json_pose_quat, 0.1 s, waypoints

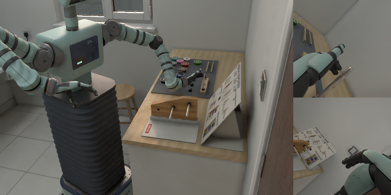R 397 -302 340, 35 35 -87, 61 61 50, 81, tips 13 -10 103, 18 89 104, 3 90 105. L 526 512 110, 97 24 4, 24 -97 5, 0, tips 54 -80 67, 19 -67 88, 4 -71 93. Base. Camera 1145 -892 875, -52 69 -51, 81 58 -5
{"right": {"position": [0.397, -0.302, 0.340], "rotation": [0.098, 0.371, 0.892, 0.240], "gripper": 0.081, "thumb": [0.013, -0.010, 0.103], "index": [0.018, 0.089, 0.104], "middle": [0.003, 0.090, 0.105]}, "left": {"position": [0.526, 0.512, 0.110], "rotation": [0.069, -0.685, -0.102, -0.718], "gripper": 0.000, "thumb": [0.054, -0.080, 0.067], "index": [0.019, -0.067, 0.088], "middle": [0.004, -0.071, 0.093]}, "base": [0.000, 0.000, 0.000]}

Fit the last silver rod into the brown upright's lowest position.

{"right": {"position": [0.397, -0.303, 0.340]}, "left": {"position": [0.561, 0.513, 0.110], "rotation": [0.068, -0.686, -0.102, -0.717], "thumb": [0.054, -0.081, 0.067], "index": [0.020, -0.068, 0.088], "middle": [0.004, -0.070, 0.093]}}
